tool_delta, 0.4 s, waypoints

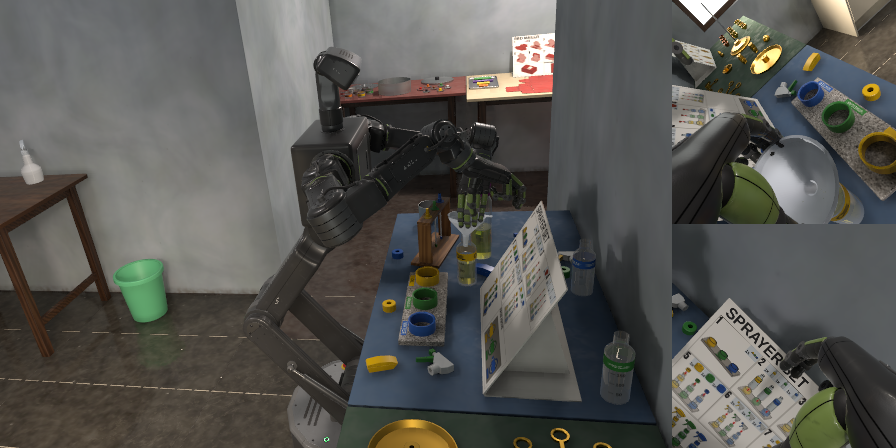R 304 526 1171, 11 99 0, 99 -11 1, 82, tips 15 -2 124, 24 95 125, 7 96 125, -10 40 66, -21 40 59. L 283 637 1376, -5 100 -3, 38 5 92, 90, tips 15 10 124, 21 -95 125, 4 -94 125, -12 -90 121, -28 -91 109. Base. Camera 1642, -5 41 91, 99 11 0

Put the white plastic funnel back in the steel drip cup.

R500500500500500500501t500500500i500501500m500500500r500500500l500500500 L502497439500500500485t501483503i500508501m500504500r500502500l500500500 B500500500
